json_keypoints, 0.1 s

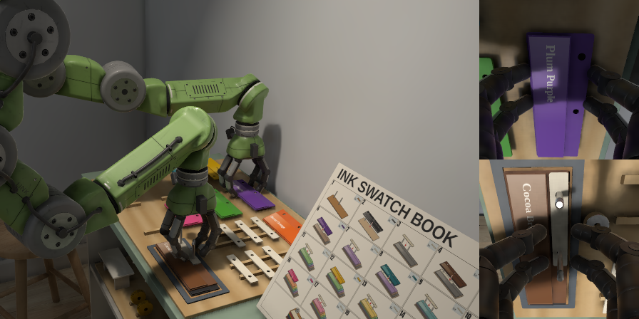R 385 -108 778, 0 0 -100, 100 2 0, 23, tips 18 -19 146, 18 20 146, -18 19 146, -18 -19 146. L 638 128 764, 0 0 -100, 100 1 0, 52, tips 18 34 147, 18 -34 147, -18 -34 146, -18 34 146. Base. Camera -11 -978 1368, 46 80 -38, 88 -48 5
{"right": {"points": [385.6, -108.1, 898.2, 363.6, -108.6, 778.3, 406.7, -107.8, 778.1], "thumb": [18.4, -19.3, 146.0], "index": [18.4, 19.8, 146.2], "middle": [-18.4, 19.4, 146.1], "ring": [-18.4, -19.2, 146.0]}, "left": {"points": [637.8, 128.0, 883.9, 673.7, 128.8, 763.9, 601.4, 128.0, 764.0], "thumb": [18.4, 33.9, 146.6], "index": [18.4, -34.4, 146.5], "middle": [-18.4, -34.3, 146.4], "ring": [-18.4, 34.1, 146.3]}, "base": [0.0, 0.0, 0.000]}

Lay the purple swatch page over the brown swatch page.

{"right": {"points": [385.6, -108.0, 911.7, 362.7, -108.6, 791.8, 407.7, -107.7, 791.6], "thumb": [18.4, -20.7, 146.7], "index": [18.4, 20.2, 146.7], "middle": [-18.4, 20.2, 146.6], "ring": [-18.4, -19.8, 146.0]}, "left": {"points": [635.6, 125.6, 894.9, 664.2, 126.3, 774.8, 606.5, 125.7, 775.0], "thumb": [18.4, 18.8, 143.2], "index": [18.4, -13.4, 141.1], "middle": [-18.4, -13.6, 141.6], "ring": [-18.4, 13.5, 141.6]}, "base": [0.1, -0.1, 0.000]}
